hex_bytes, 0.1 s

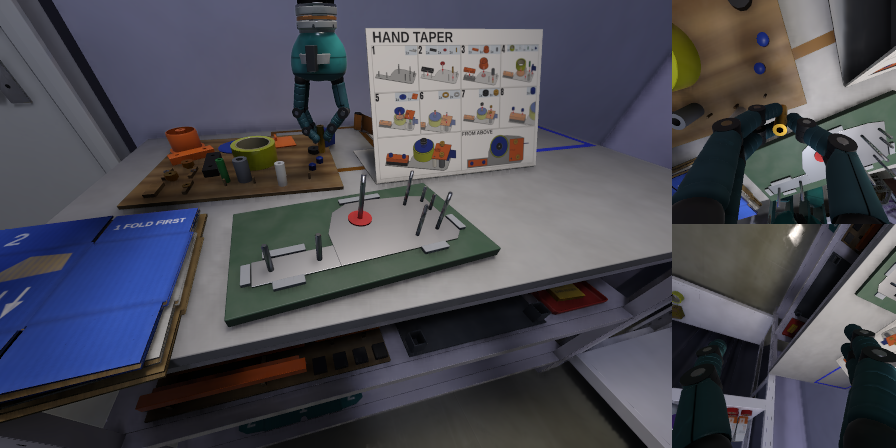R 331 -22 6, 26 94 22, -66 0 75, 126, tips 0 -75 146, 12 74 147, -12 74 147. L -26 142 442, 1 100 0, 97 -1 -22, 3, tips 0 11 146, 12 -10 147, -12 -10 147. Base. Head 28 40. Camera 253, 0 64 77, 100 0 0

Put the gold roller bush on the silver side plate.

8008008008008008000008008008008008008008008008007488837807FE801868FF9800800800800800800800800800800800800800800
